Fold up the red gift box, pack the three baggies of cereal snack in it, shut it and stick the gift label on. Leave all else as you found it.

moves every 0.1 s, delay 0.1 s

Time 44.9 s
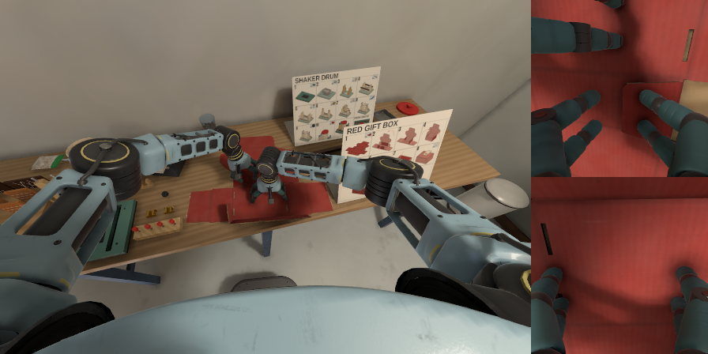C556 R503658335500600500400500491112t518434631i519566631m481566631r481434631e569582303 L481652356522597502403522490039t519528631i519473630m481473631r481528631e429565299 E495556

L471481497499500507500t500500501e483480500
Rm500499501r500506502 L466486496498500512500e489479500
Rt500502500 L465494496498500515500
L469500496498500516500t500500499
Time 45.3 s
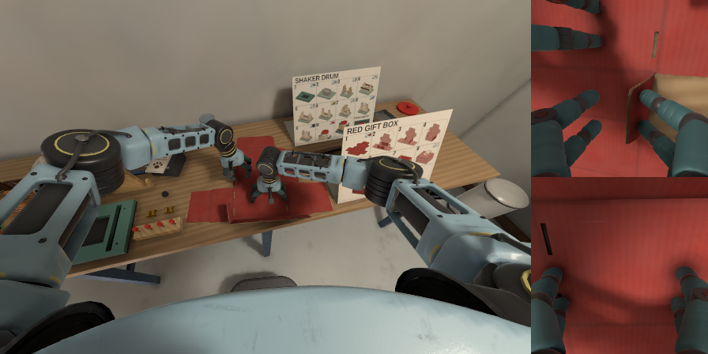C556 R503658335500600500400500491112t518433631i519566631m481566631r481434631e569582303 L473647355516599502402517490040t519528632i519471631m481473631r481528631e423560298 E495556

L476503497498500513500t500500499
L485503498499500509500
L492502499
hold
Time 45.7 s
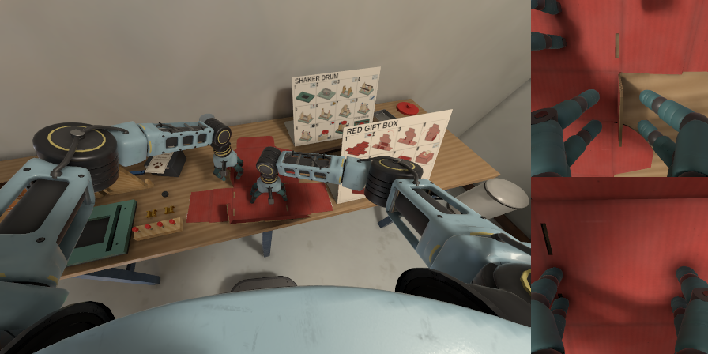C556 R503659335500600500400500491112t519434631i519566631m481566631r481434631e569582303 L464647354502600500401502490040t519528631i519472631m481473631r481528631e423557299 E495556

Rt500502501
hold
Rm500498501
Lm500508501r500491500
Lm500512498r500487498
